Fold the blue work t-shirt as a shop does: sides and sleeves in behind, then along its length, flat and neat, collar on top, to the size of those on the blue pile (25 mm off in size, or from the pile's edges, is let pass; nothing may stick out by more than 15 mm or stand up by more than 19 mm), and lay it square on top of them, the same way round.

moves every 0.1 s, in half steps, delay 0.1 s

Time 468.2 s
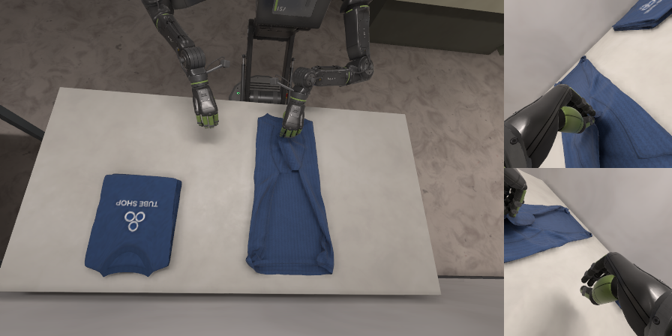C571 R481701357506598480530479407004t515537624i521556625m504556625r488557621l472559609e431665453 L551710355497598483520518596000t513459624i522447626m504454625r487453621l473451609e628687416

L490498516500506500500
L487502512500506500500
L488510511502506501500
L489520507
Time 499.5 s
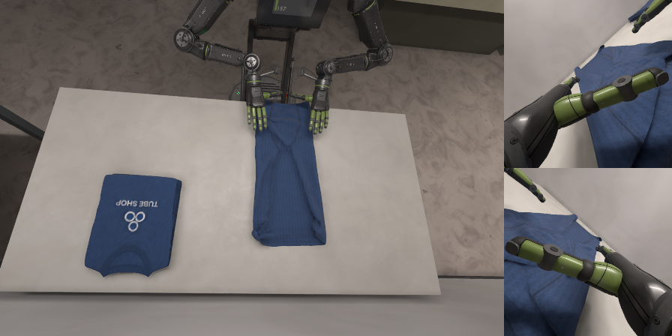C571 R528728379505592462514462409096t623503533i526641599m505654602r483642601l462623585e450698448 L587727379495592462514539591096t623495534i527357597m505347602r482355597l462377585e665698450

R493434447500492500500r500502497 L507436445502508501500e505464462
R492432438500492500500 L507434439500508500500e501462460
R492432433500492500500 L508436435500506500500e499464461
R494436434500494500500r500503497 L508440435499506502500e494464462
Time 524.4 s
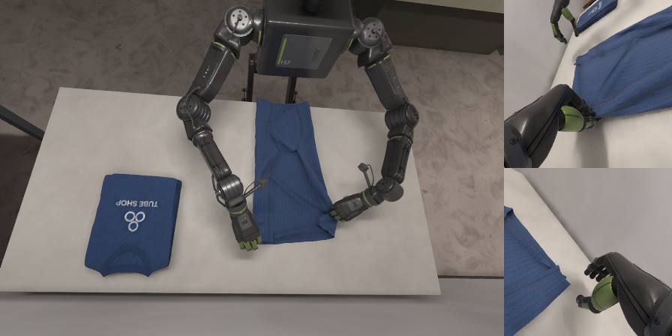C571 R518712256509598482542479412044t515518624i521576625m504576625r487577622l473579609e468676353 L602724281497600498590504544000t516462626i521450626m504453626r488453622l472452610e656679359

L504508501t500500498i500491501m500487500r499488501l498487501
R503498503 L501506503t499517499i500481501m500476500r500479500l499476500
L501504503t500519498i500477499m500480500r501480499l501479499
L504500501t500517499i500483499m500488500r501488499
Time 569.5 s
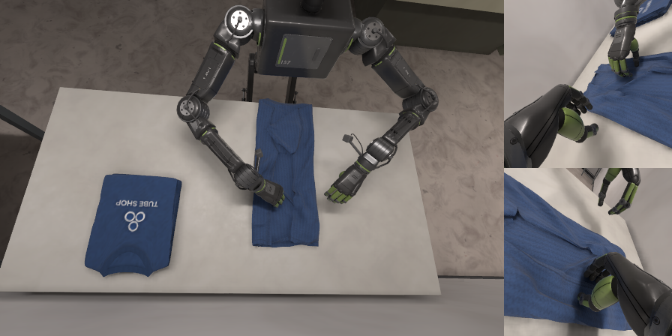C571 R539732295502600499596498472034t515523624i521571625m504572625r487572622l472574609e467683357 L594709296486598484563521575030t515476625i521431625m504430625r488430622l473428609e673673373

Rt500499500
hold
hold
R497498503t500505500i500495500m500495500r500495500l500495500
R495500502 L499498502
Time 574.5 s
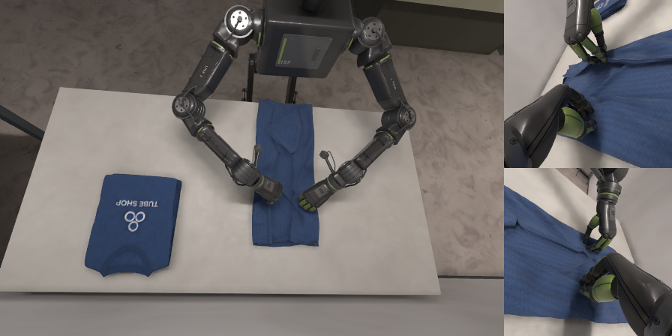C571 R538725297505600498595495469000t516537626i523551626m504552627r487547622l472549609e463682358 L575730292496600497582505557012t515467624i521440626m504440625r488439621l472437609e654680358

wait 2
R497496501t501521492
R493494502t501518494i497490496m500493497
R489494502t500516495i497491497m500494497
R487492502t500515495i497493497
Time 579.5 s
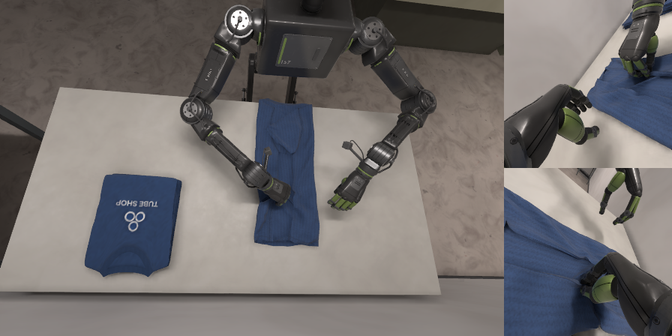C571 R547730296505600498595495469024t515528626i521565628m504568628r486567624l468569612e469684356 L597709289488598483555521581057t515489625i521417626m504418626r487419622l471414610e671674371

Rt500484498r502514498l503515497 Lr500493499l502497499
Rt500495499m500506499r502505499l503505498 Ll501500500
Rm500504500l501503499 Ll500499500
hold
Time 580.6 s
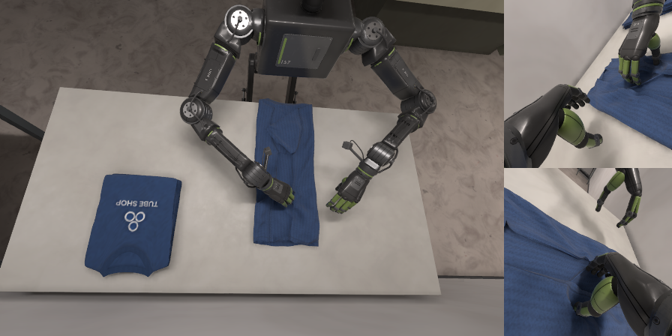C571 R547730296505600498595495469069t515504624i521589626m504589626r487590622l472591608e469684356 L597709289488598483555521581069t515496624i521411626m504411626r487410622l473408608e671674371

R497494501 Le501496498
R497492501 L499498504498498499500
R497486503499504497500 L499498504498496499500
R495474502498510495500 L496498505497492501500
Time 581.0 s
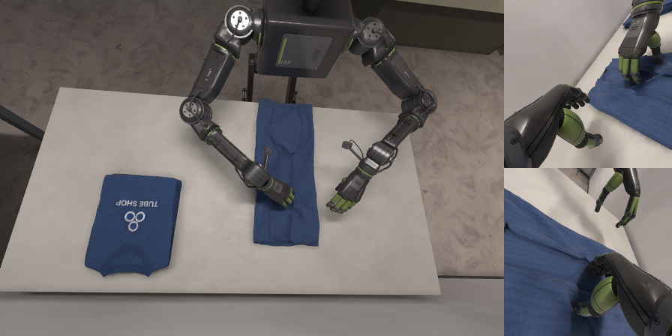C571 R546728296506600498594494468069t515504624i521589626m504589626r487590622l472591608e468683356 L597709290488598482554521582069t515496624i521411626m504411626r487410622l473408608e671673371

R490464503498514495500 L494498506497490501500
R489454502498514495500 L493498508497490501500
R489454502498516495500 L493498508497490501500
R489464502498520495500 L495498509497490501500
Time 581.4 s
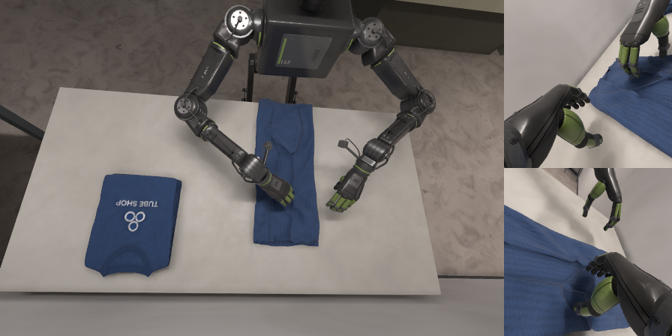C571 R544720296509599495590490457069t515504624i521589626m504589626r487590622l472591608e464681358 L596709291489597479547524585069t515496624i521411626m504411626r487410622l473408608e671675371

R486474504496526494500e472490513 L495498509496488501500
R483480505492530493500 L495498509495488502500
R482480504492534493500 L495498509495488502500
R481480506492534493500 L495498509496490501500
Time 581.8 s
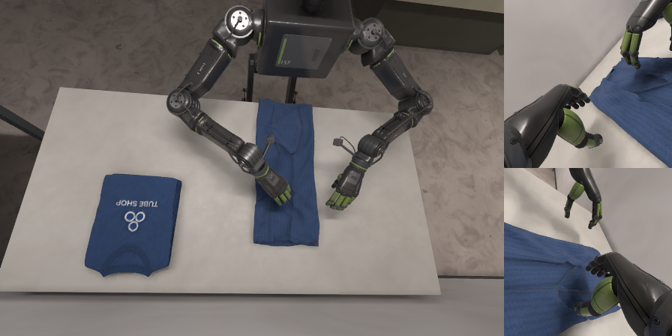C571 R541715296512599488577483439069t515504624i521589626m504589626r487590622l472591608e457680362 L595709292489596475539527588069t515496624i521411626m504411626r487410622l473408608e671677372

R479484505491534495500 L495498509496490501500
R477486505492534493500 L492498510495488502500
R475486504492532493500 L494500511496488501500
R475488504494530494500 L494498511496490501500
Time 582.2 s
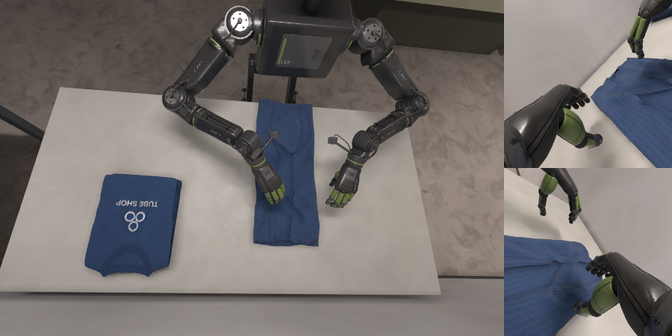C571 R535712297512597477556475421069t515504624i521589626m504589626r487590622l472591608e453683367 L594709294491595470530531590069t515496624i521411626m504411626r487410622l473408608e670680373

R473488503493530495500 L495498509496490501500
R475490504493530495500 L495498509496490501500
R475490504494528494500 L497498509496492501500e497504501
R473492505493526495500 L497498509496492501500e497506501
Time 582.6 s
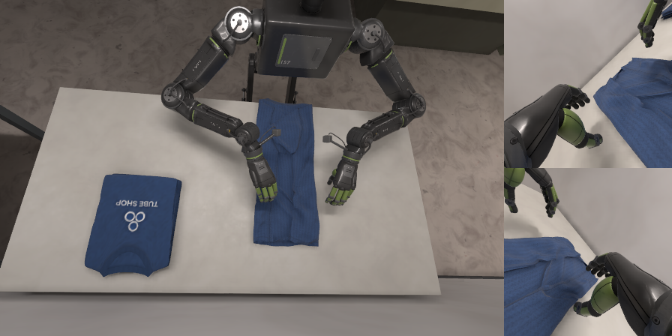C571 R530710297510595471539469413069t515504624i521589626m504589626r487590622l472591608e452686371 L593709295492594467524534591069t515496624i521411626m504411626r487410622l473408608e669682373

R475494504493524495500 L497498509496492501500e496508501
R477498505495522496500 L495498509497492501500e494508498
R478498503495520496500 L495498509497492501500
R480498503495518496500 L497500508497494501500
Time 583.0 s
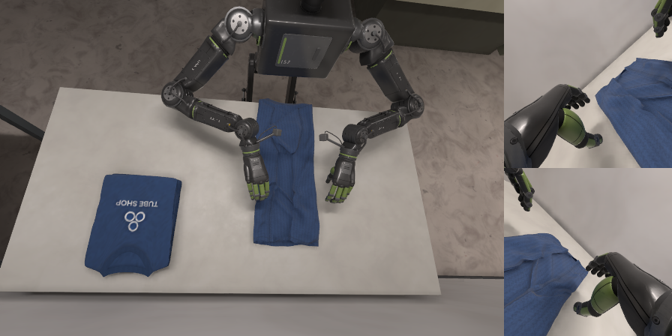C571 R525709297508593465522464409069t515504624i521589626m504589626r487590622l472591608e451689374 L592709296493593464518537591069t515496624i521411626m504411626r487410622l473408608e668684373

R484498503496514499500 L498500506497496501500
R491496501498508499500 L499498504
R499498502
hold
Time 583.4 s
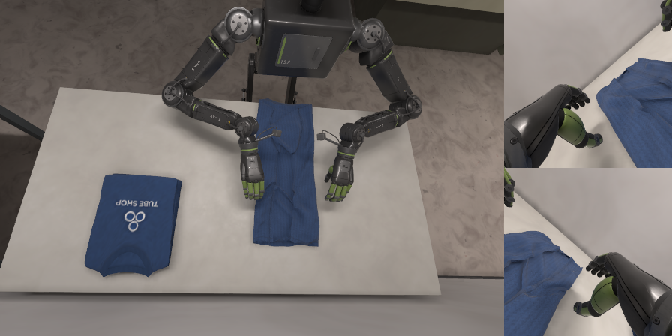C571 R523709297507593463515462409069t515504624i521589626m504589626r487590622l472591608e451690375 L591709297493593463516538591069t515496624i521411626m504411626r487410622l473408608e667685373

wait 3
R501498503
hold
hold
Lt507506500i500495500m500494500r500495500l500496498
Lt506505501m500492500r500492499l501496498
Lt506510499i501492499m501492500r500492499l500497499
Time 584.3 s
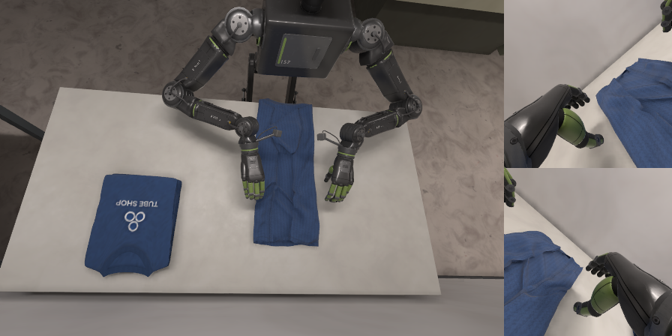C571 R523709297507593463516462409069t515504624i521589626m504589626r487590622l472591608e451690375 L592709297493593463516538591078t520500625i521407626m504406626r487406621l473407608e667685373

Lt505513498i502492499m501492500r499492499l498498499
Lt505514497i502492499m501492500r498492499l497498499
Lt505512497i501492498m500492499r498492498l498498499
Lt506512495i501492498m500492499r499492498l498497498
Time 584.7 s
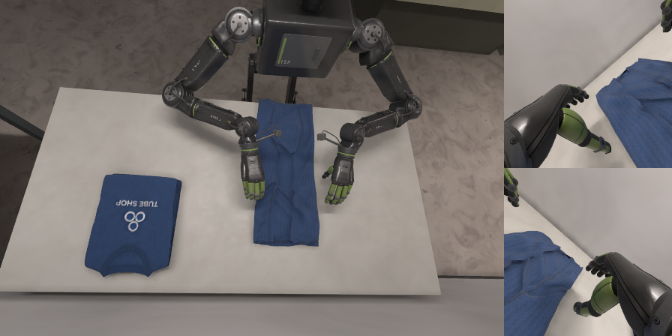C571 R523709297507593463516462409069t515504624i521589626m504589626r487590622l472591608e451690375 L592709297493593463516538591096t526516622i523397624m505396626r486395620l471405607e667685373

Lt507512494i501492498m500492499r500492498l499496498
Lt506511494i501493497m500492498r500493497l498495498
Lt506508495i500494498m500492498r499493497l498494497
Lt507506495i500495497m500492497r499493497l499495497
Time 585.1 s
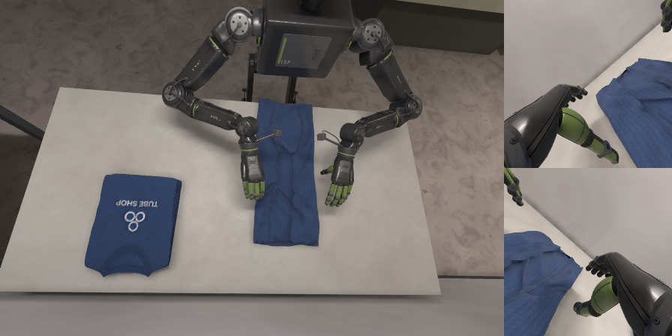C571 R523709297507593463516462409069t515504624i521589626m504589626r487590622l472591608e451690375 L592709297493593463516538591096t535526616i524387621m505386624r485386616l469399604e667685373

Lt508505495i500495497m500492497r499493497l499496498
Rt507493501i500505500m500507500r500506500l500505498 Lt507503496m500492497r500493496l499495497
Rt507496501i500508499m500508500r500508499l501504498 Li500497499m500492497r500493496l499496497
Rt506489499i501508499m501508500r500508499l500503499 Lm500492497r499493496
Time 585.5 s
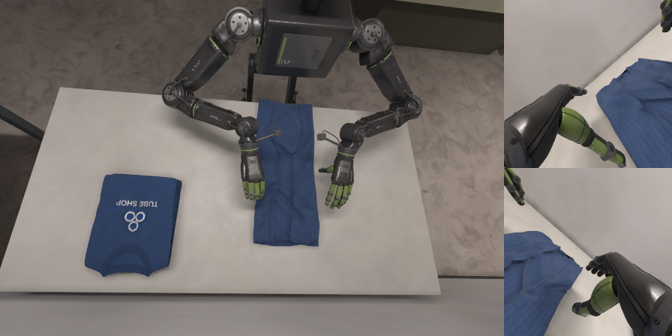C571 R523709297507593463516462409079t520500625i521594626m504595626r487595621l473595607e451690375 L592709297493593463516538591096t544531611i524386621m505375620r485377612l467393600e667685373

Rt505486497i502508499m501508500r499508499l498502499 Lt502500500i501497498m500493496r499493496l499496497
Rt505486497i502508498m501508499r498508499l497502499 Lt502500500i501497498m500493496r499493496l498495496
Rt505489497i501508498m500508499r498508498l498502499 Lm500493496r500494496l498495496
Rt506489496i501508498m500508499r499508498l499502499 Lt505500498i500496497m500493495r500495496l498495496
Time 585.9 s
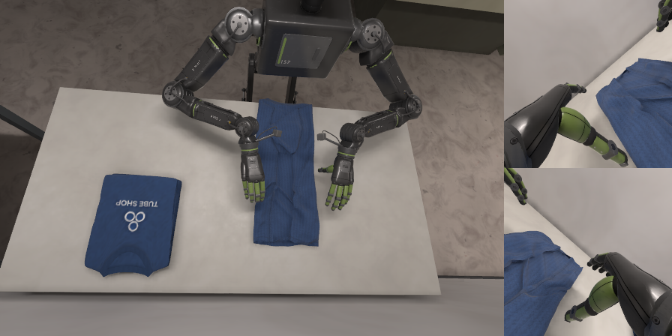C571 R523709297507593463516462409096t526484622i523604624m505605625r486605620l471594607e451690375 L592709297493593463516538591096t546531611i525382618m505366615r483368607l466388596e667685373

Rt506489494i501508497m500508498r500508498 Lt506500498i500495497m500493496r500496497l498495496
Rt507491495i501507497m500508498r500507497 Li500494497m500495497l499495496
Rt504494496i500507497m500508498r499507497 Li501494496m500497498r500498499l499496496
Rt502495497i500507497m500508498r499507497 Lt503500499i500497498m500497498r500498499
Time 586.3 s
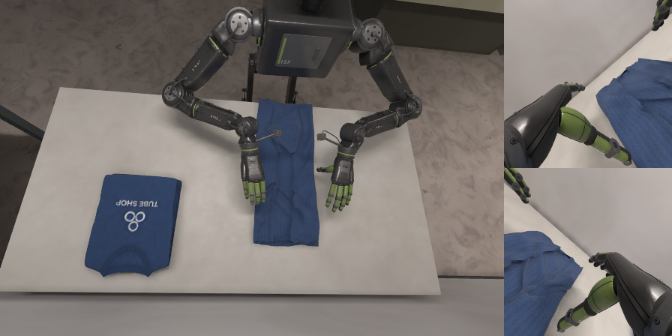C571 R523709297507593463516462409096t534473616i524614620m505615623r485615617l471593608e451690375 L592709297493593463516538591096t552531609i525374614m504359611r483363604l464382591e667685373

Rt504496497i500507496m500508497r499507497 Lt503500499i500497498l499498498
Ri501506497m500508497r500507496 Lt504500499i500497498m500498499r500498499l499497496
Rt507498498i501506497m500508497r500507496 Lt506499498m500498499r499498498
R500500500t508499497i501506496m500507496r499507496 L500498500t507501496i500497498m500498499r499498498l499498497
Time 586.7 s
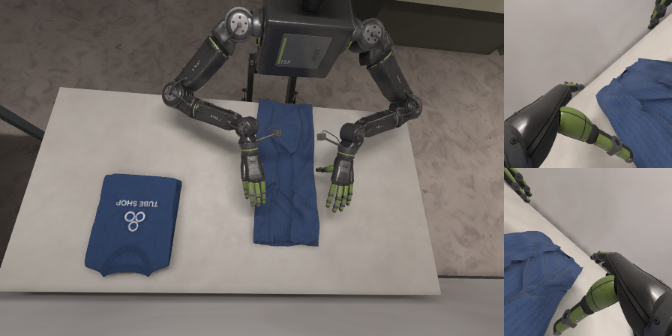C571 R523709297507593463516462409096t539471614i525623616m505625619r484624612l471593608e451690375 L592709297493593463516538591096t557527610i525373613m504355609r483361602l463379587e667685373

R501500496t508498496i500503498m500507496r499507496 L499500497t506503495m500498499r500498498l499498498
R502500494t506496496i500503498m500507496r499507496 L498500495t504501497i500497498m500498498r500499499
R502500494500498500500t502499499i500503497m500507496r500507495 L498500495t505500498i501497498m500498498
R502502494t502499499i500503498m500506496r500506496 L498500495t504499498m500498498r500499500
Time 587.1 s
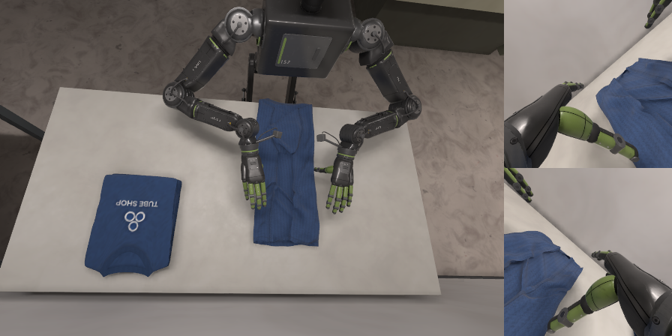C571 R523710296507593463516462409096t548471611i525627613m505634614r483633607l471593608e452691375 L591710296493593463516538591096t564528606i525369610m504353607r483359601l462377585e667685372

R502502494t505499497i500503498m500505497r500505497 L496500494t504501497i500497498m500499500
R502500494t506500497i500504497r499503498 L496500492500502500500t504503496i500497498m500499500r500499499
R503500492t505500498m500502499r499503497 L496500492t502501498m500499500r500497497
R503502492i500503498m500502499r499504497 L498502493t504501497i500497498m500498498
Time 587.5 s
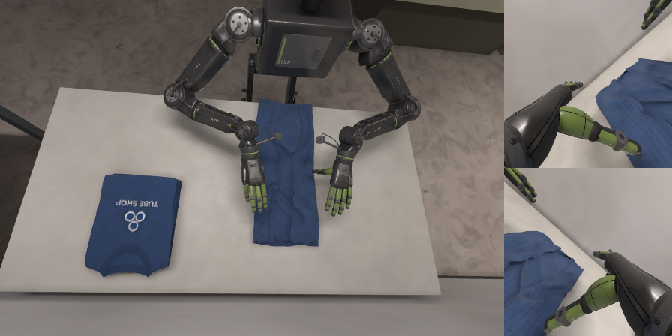C571 R524711294507593463516462409096t554470608i525630610m505639611r483638603l471593608e452691374 L590710294493593463517537591096t570526604i525367609m504351606r483357599l462377585e666685371

R503502492t502500500m500502499r500503498 L498502493t504502496m500497498r500499499
R503500491500498500500t502500500m500502499r500502498e501494492 L497500490m500497498r500499500
R501500490t503500499i501502498m500502499r500503497 L495500490498502499500t506501495i501498497m500498497
R501502490t506498496i501502498m500502499 L495502490t507500495i501498498m500498498
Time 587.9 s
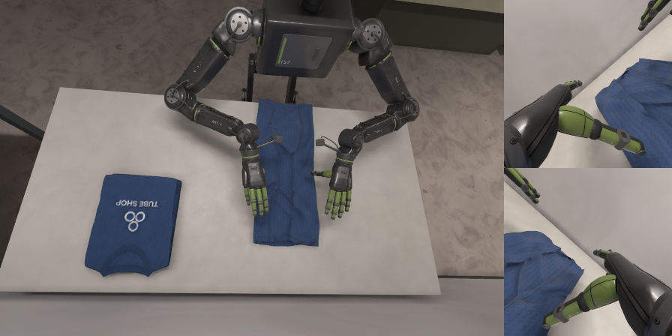C571 R524711291507593463517463409096t557474610i525633608m505642610r482643599l471594608e453690372 L590711291493593463518538591096t575527600i526365606m504347603r483355597l462377585e664686370

R503504491t507496494i501502498m500502499 L497502490t507500495i501497497r500499499
R501502490497498501500t507498495i500502498m500502499 L497502490t507501494i500495496m500500499r500498498
R503502491t507499495i500502497m500502499 L497502490t506503492m500499498r500498497
R503502491t507500496i500503497m500502499 L495500490500502500500t506504492i500498497m500498497r500498497
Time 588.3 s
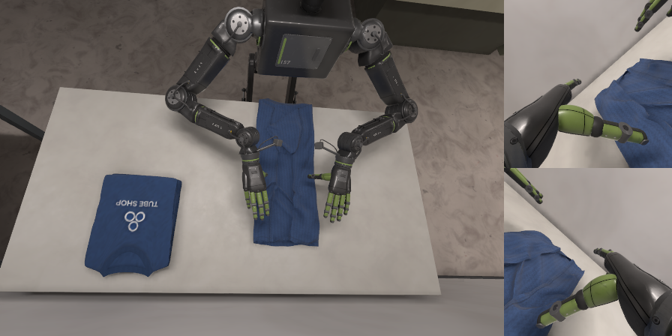C571 R525713289507592463518462409096t567471603i526636605m505645608r482645598l471594608e454691372 L589712288493593463518538591096t586522594i526360601m504348604r483354597l462377585e663686369

R504502489t506501497i500504496m500502499 L495500490t504503493i500498497m500497497
R504502489t504500498i500505495m500502499 L496502488t503502495r499498497
R502502488500498500500t506500496m500502498 L496502488t503503495i500497497m500498497
R502502488t506499495i501503496m500503498 L498502489497502501500t501501498
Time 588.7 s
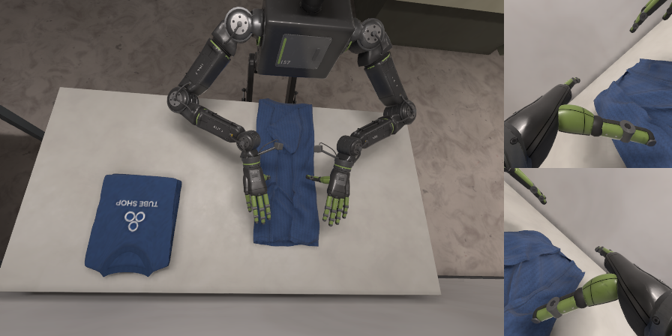C571 R525714286507593463519462409096t574476603i526641600m505647607r482645598l471594607e456691370 L588713286493593463519538591096t590522589i526357598m504345600r482354597l462377585e661686368

R503502491t507497493i501502497 L497502490t502501497m500501500r500498497
R503502491t507498493m500502498 L497502490t503502495m500502502
R504502489498498499500t507498493i500501499m500503497 L495500490t503500497
R502502488t506497492 L496502488t504499495r500498497
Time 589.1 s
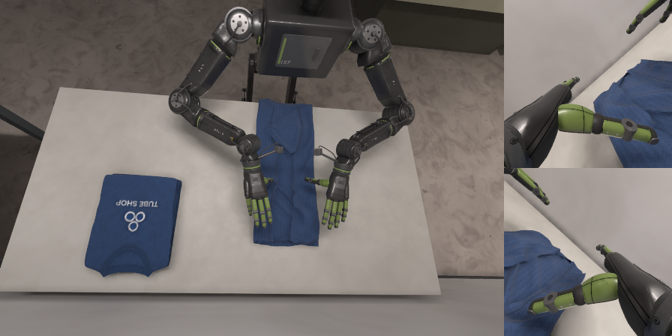C571 R526715283508592462520462410096t584479597i527643597m505651604r482645598l471594607e457691369 L587714283492592462519539590096t594521586i526356597m504346601r482355597l462377585e660687367

R501502490t506497492 L496502488500502500500t505499494
R503502491t505497492m500501499 L495502490t504500494
R504504489t504499495 L495502490r500498497
R504502489500498500500t504500496 L495502490t503499496
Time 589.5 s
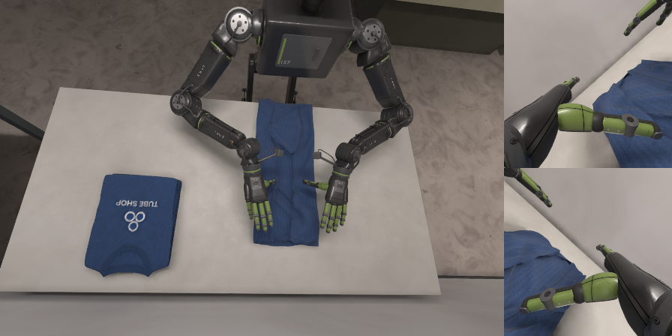C571 R527716280508592462520462410096t591477588i527643597m505653602r482645598l471595607e459692368 L586715280491592463520538590096t599520580i526356597m504347602r482356598l462377585e658687366

R501502490t503500497 L497502490
R503502491t505500494l499502499 L497502490r500498497
R503502491t505498492 L497500490498502499500t502499498
R503500491t505498492 L497500490t502499498e494492492
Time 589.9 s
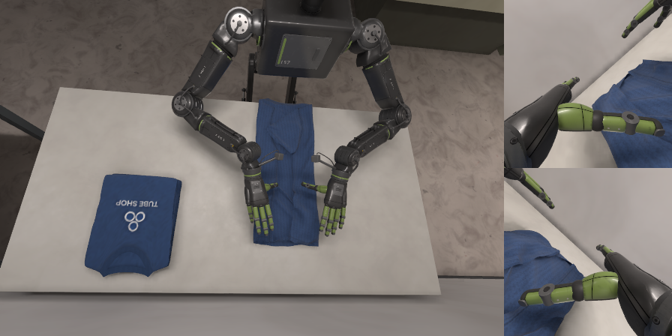C571 R527717278508592463520462410096t597482584i527643597m505653602r482645598l471594607e460692367 L585715277491592462521539590096t602519576i526356597m504347602r483357600l462377585e657687364

R503502491498498499500t505499492 L497502490t503499497r499498497
R503502491t505500492 L497500490t504498495
R503502492t505500492 L496500492500502500500t504499493
R501500492t504501493 L496500492t504502491r500498497
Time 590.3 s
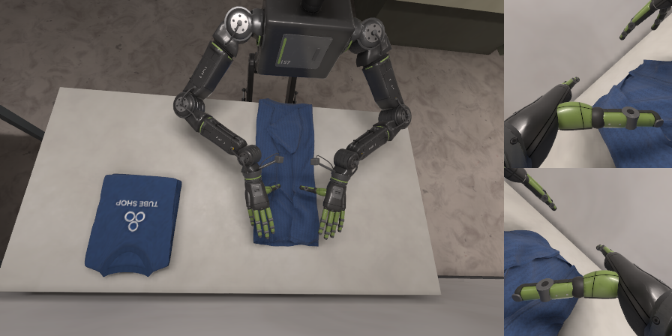C571 R528718275509592462521461410096t604484575i527643597m505653602r482645598l471594608e462692366 L584716275491592462522539590096t607513573i526356597m504347602r482357601l462377585e655686363

R501500492t504501493 L496502492t503501492
R502500494t503500494 L496502492t503500494
R502502494500498500500 L498500493t502501494r500498497
R502502494t503502496 L498500495t502500495
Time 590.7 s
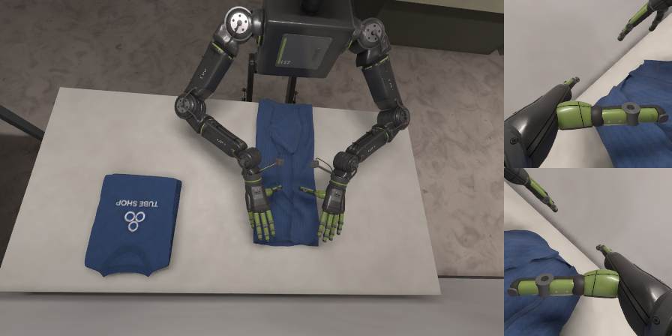C571 R528718273509592462522461410096t608485568i527643597m505653602r482645598l471594608e463691365 L584717273491592462522539590096t611510566i526356597m504347602r483358602l462377585e654686362

R502500494t504502494 L498500495t502501494
R502500494t504502493 L498500495t502499495r500497497
R501498496t503500491 L499498497500502500500t503498494
Rt503498490 L500498500t502498494l500500499
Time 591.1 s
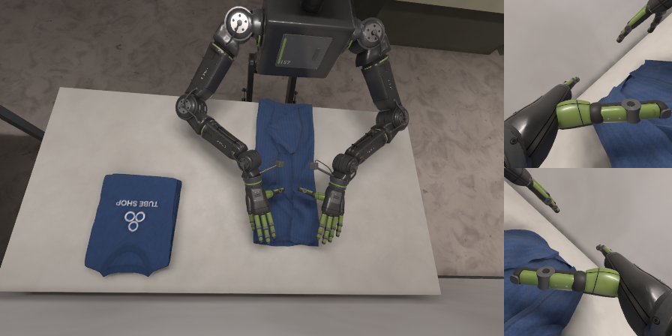C571 R529719272509592462522461410096t614492563i527643597m505653602r482645598l471595607e464691364 L583717271491592462522539589096t614510559i526356597m504347602r483357600l462377585e653686361

Rt504500489l499503499 Lt502499495r500498497
R499498502t504504489l499503499 Lt501500495r500498497
Rt503501490l500503499 Lt501500498l500499500
Rt502501493l502505497 Lt501499496r500498497l500500501
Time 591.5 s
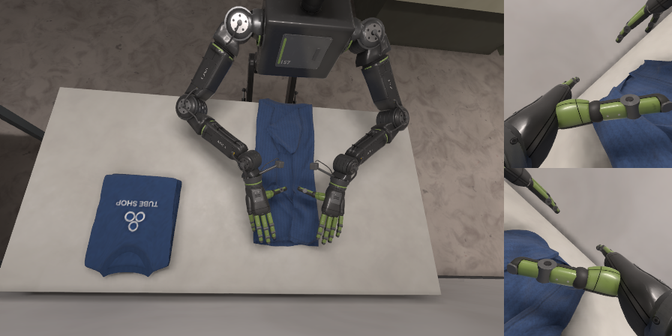C571 R529719272509592462522461411096t619497550i527643597m505653602r482645598l470598605e464691364 L583717271491592462523539589096t616507553i526356597m504347602r483357600l461376584e653686361

Rt501499495l501503498
Rt501500492l500503499 Lt501500495l500499499
Rt501500491l500503499 Lt501500498r499498497l500499499
Rt501500493l500503499 Lt501499498l500499499
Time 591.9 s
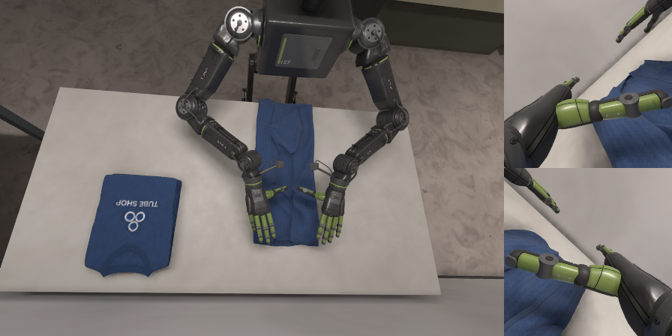C571 R529719272509592462522461411096t620498542i527643597m505653602r482645598l471601604e464691364 L583717271491592462523539589096t618505549i526356597m504347602r483358601l461375584e653686361

Rl500503498 Lt501499496l499499498
Rt501501497 Lt502499493r500497497
Rt501502494l500503498 Ll499498498
Rt501502493l499504498 Lt501500495l500498498
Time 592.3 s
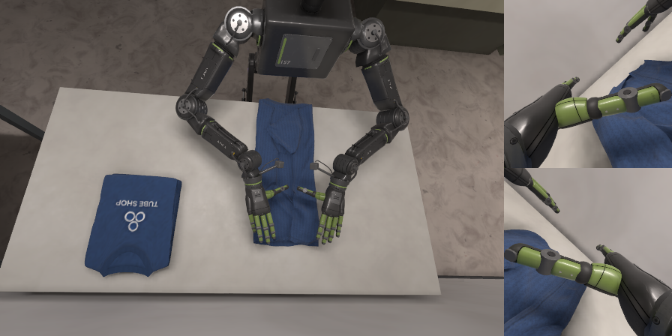C571 R528719272509592462522461411096t622502538i527643597m505653602r482645598l471604602e464691364 L583717271491592462523539589096t621498546i526356597m504347602r482357600l461376584e653686361

Rl499504497 Lt501502491r500498497l500498498
Rl499503498 Lt501502490r500498497
Rl499503498 Lt501500491
Rl499503498 Lt500501492r500498497l500501501
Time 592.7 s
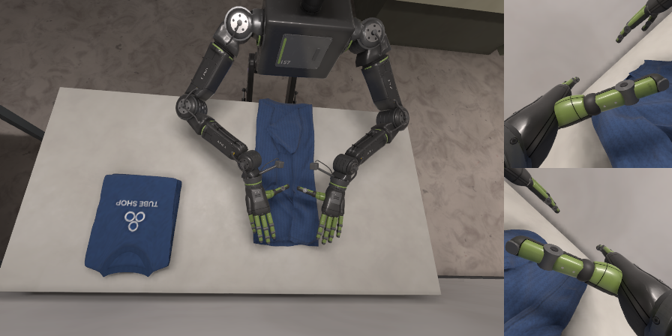C571 R528719272509592462522461411096t623503532i527643597m505653602r482645598l470606601e464691364 L583717271491592462523539589096t622496538i526356597m504347602r483357600l461374582e653686361

Rl499503498
R501500503l499503498 L499500502l500501502
R501504503l499503498 L499504502r500498497l501501502
R501508503l499503498 L499506502t501499499
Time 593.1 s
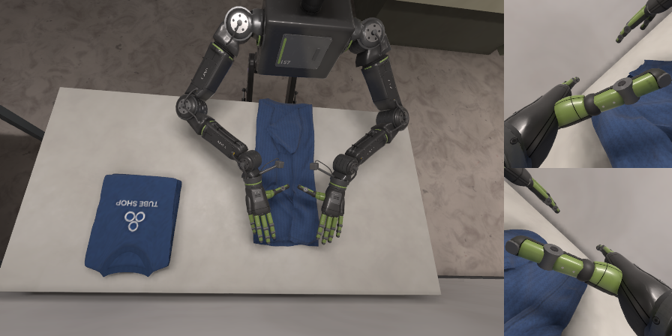C571 R529719272509592462522461411096t623503532i527643597m505653602r482645598l469611598e464692364 L583718271491592462523539589096t622498532i526356597m504347602r483358601l461376584e653687361

R499508502l498503498 L499508502l500499499
R499508502 L499510502t500502500r499498497l499498498
R499510502l498502498 L501510503
R501510503l498502498 L501510503t499506498l499498498
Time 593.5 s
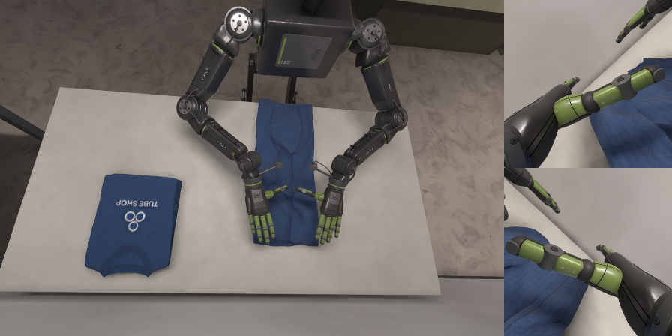C571 R528722272509592462522461410096t623503532i527643597m505653602r482645598l467613596e464693365 L583720271491592462523539589096t623493535i526356597m504347602r483359602l461375583e652688362

R502510501 L501510503r500497497
R500510500 L499510502
R499512502 L499512502l501501502
R501512503 L499512502r500498497l501502503
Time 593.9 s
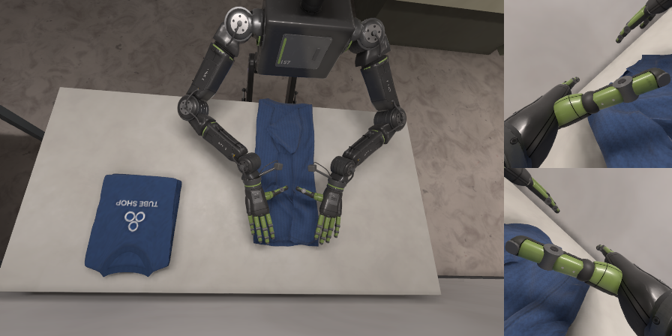C571 R529725271509592462522461411096t623503532i527643597m505653602r482645598l466612597e465694366 L583723271491592462523539589096t623497533i526356597m504347602r483356600l461374581e652689363

R501512503 L499512502r500498497
R499512502e500500500 L501514503l500500499
R499512502 L501514503r500498497
R499510502 L499512502l500501500
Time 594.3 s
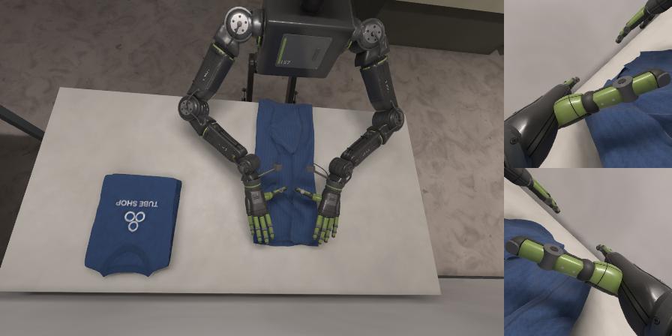C571 R528728271509592462522461411096t623503532i527643597m505653602r482645598l466612596e465695366 L583727271491592462523539589096t623497533i526356597m504347602r483357601l461376583e651691363

R501512503 L499510502l500501502
R501512503 L501512503r500498497
R501512503 L501512503
R499510502 L499510502l500500499
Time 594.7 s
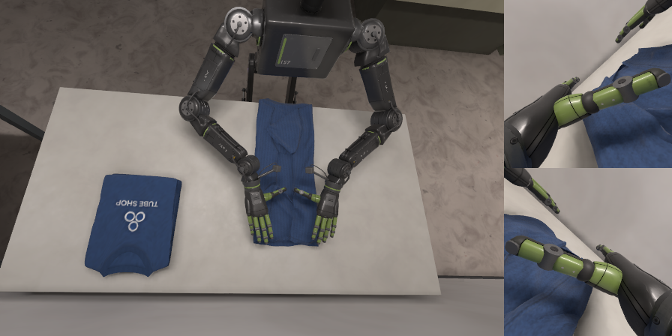C571 R529731272509592462522461411096t623503532i527643597m505653602r482645598l466613596e466696367 L583730271491592462523539589096t623497533i526356597m504347602r483359602l461376585e651692364

R499510502 L499508502r499498497l500499498
R499508502 L499508502l500500499
R499506502 L499508502l500501501
R500506500 L499506502r500497497
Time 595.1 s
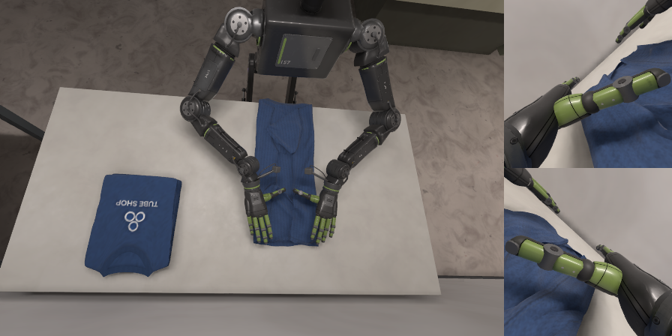C571 R529733272509592462522461411096t623503532i527643597m505653602r482645598l466613596e466697367 L583732271490592462523539589096t623497533i526356597m504347602r482359603l462376584e650693364

R500506500 L501504503
L501502503
Lr500498497
Lr500498497
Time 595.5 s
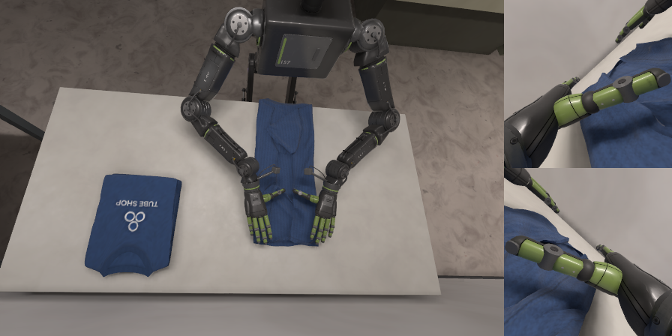C571 R528735271509592462522461411096t623503532i527643597m505653602r482645598l466613596e467698367 L583733271491592462523539589096t623497533i526356597m504347602r483357600l462377585e650694365

hold
R501498503 Lr500498497
R501502503 L500502500
R501506503l499502498 L500506500
R499508502 L499508502r500498497
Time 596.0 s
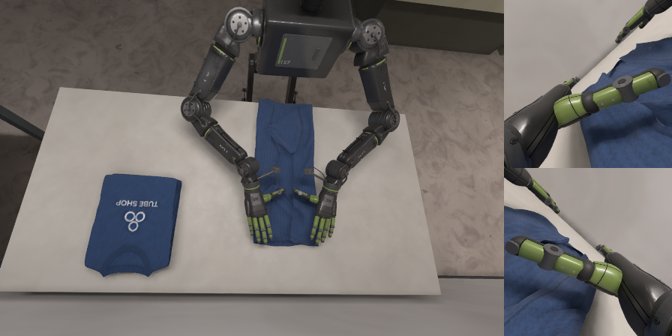C571 R529735271509592462522461411096t623503532i527643597m505653602r482645598l466613596e467698367 L583734271491592462523539589096t623497533i526356597m504347602r483358602l462377585e650694365

R499508502 L499508504
R499510502 L501510503
R501512503 L501512503r499497497
R501514503 L501514503e496502499
